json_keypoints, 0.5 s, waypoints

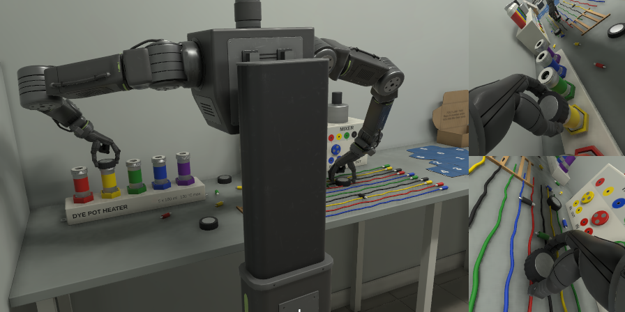R 298 -522 18, 0 -1 -100, 54 84 0, 67, tips 13 0 104, 20 79 105, 5 79 105, -8 33 55, -18 33 50. L 496 325 180, 0 1 -100, -19 98 1, 52, tips 13 -8 105, 20 -73 106, 5 -73 105, -8 -34 49, -18 -33 44. Base. Camera -825 452 528, 88 -40 -27, -43 -90 -4
{"right": {"points": [298.5, -521.0, 137.6, 275.0, -558.1, 17.8, 321.7, -485.1, 17.3], "thumb": [12.8, -0.5, 104.1], "index": [19.9, 78.5, 105.2], "middle": [5.0, 79.0, 105.2], "ring": [-8.0, 33.4, 55.2], "little": [-17.9, 32.9, 50.2]}, "left": {"points": [496.9, 323.3, 300.3, 489.6, 359.9, 180.7, 503.3, 289.1, 179.9], "thumb": [13.3, -8.3, 104.7], "index": [19.7, -73.4, 105.6], "middle": [4.6, -72.7, 105.1], "ring": [-8.2, -33.7, 49.1], "little": [-18.0, -33.2, 44.2]}, "base": [0.0, 0.0, 0.000]}

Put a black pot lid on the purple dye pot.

{"right": {"points": [298.4, -521.1, 137.4, 275.0, -558.1, 17.6, 321.6, -485.3, 17.2], "thumb": [12.8, -0.3, 104.1], "index": [20.0, 78.9, 105.2], "middle": [5.1, 79.7, 105.2], "ring": [-8.0, 33.3, 55.2], "little": [-17.8, 32.9, 50.3]}, "left": {"points": [496.9, 322.9, 300.5, 507.4, 349.6, 180.4, 485.5, 296.3, 180.5], "thumb": [13.5, -26.1, 102.4], "index": [19.6, -63.8, 105.5], "middle": [4.9, -61.9, 103.4], "ring": [-8.2, -34.7, 48.1], "little": [-18.0, -34.2, 43.2]}}
